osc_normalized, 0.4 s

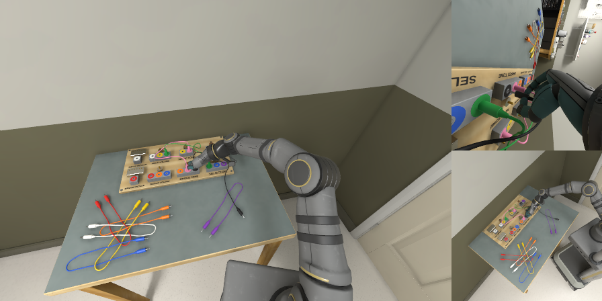R 501 379 68, 48 58 -66, -77 64 0, 2, tips 15 28 90, 15 47 92, 6 38 53. Base. Camera 20 171 655, 69 10 -71, 15 -99 0

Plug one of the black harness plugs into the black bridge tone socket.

[0.001, 0.001, -0.031, 0.000, 0.000, 0.000, 0.99, 0.000, 0.000, 0.000, 0.000, 0.000, 0.000, 0.000, 0.000, 0.000, 0.000, 0.000, 0.000]
